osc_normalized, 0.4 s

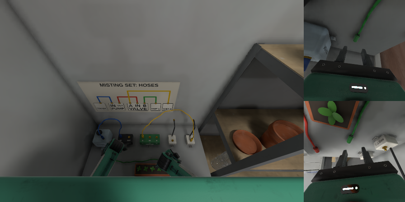R 347 -174 851, 29 -49 -82, 86 50 0, 46. L 347 331 851, -9 57 -82, -99 -14 1, 46. Base. Head 0 49. Camera 130 0 1705, 65 0 -76, 0 -100 0

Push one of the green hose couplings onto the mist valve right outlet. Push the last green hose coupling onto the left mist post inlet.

[-0.026, -0.026, -0.216, 0.012, 0.004, -0.223, 0.27, -0.015, -0.005, -0.216, -0.010, 0.004, -0.149, 0.37, 0.000, 0.000, 0.000, 0.000, 0.000]
